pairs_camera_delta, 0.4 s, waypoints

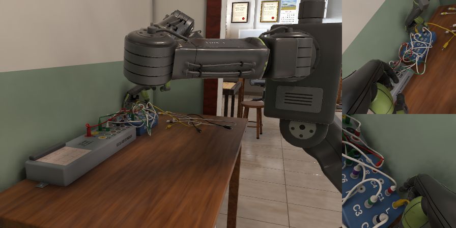R -152 -13 1239, -8 98 20, -97 -3 -22, 64, tips 14 -12 122, 15 91 125, 7 43 74, -10 41 65, -21 39 59. L -42 -69 903, -1 97 23, 71 16 -68, 12, tips 17 -28 106, 18 -67 108, 6 -43 74, -10 -40 66, -21 -39 60. Base. Camera 333, 1 -97 -23

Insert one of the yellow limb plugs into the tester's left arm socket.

R: position x=+3 y=-18 z=-10 rotation rx=+0.0 ry=-0.1 rz=+1.0 grip=-14 thumb thumb_x=+0 thumb_y=+15 thumb_z=+2 index index_x=+0 index_y=+0 index_z=+0 middle middle_x=+0 middle_y=+0 middle_z=+0 ring ring_x=+0 ring_y=+0 ring_z=+0 little little_x=+0 little_y=+0 little_z=+0 | L: position x=+0 y=+0 z=+0 rotation rx=+0.1 ry=+0.0 rz=+0.0 grip=+1 thumb thumb_x=+1 thumb_y=+1 thumb_z=+1 index index_x=+1 index_y=+0 index_z=+0 middle middle_x=+0 middle_y=+0 middle_z=+0 ring ring_x=+0 ring_y=+0 ring_z=+0 little little_x=+0 little_y=+0 little_z=+0 | base forward=+0 left=+0 turn_left=+0.0
